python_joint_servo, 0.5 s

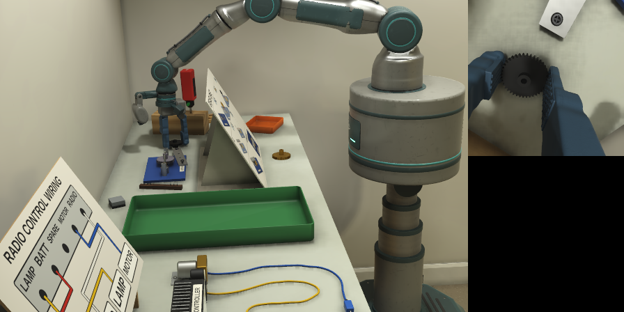R joints 9 72 55 2 51 57, 755 -108 14, 4 3 -100, 92 38 5, 48. Torso joints 246. Base. Camera 548 1839 657, 0 -94 -34, -100 2 -5
arm.servo_j([0.159, 1.256, 0.963, 0.043, 0.885, 0.994])
arm.gripper.move(0.048)
torso.move(0.246)
base.move(0.000, 0.000, 0.000)

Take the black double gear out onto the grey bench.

arm.servo_j([0.155, 1.261, 0.961, 0.034, 0.879, 1.004])
arm.gripper.move(0.066)
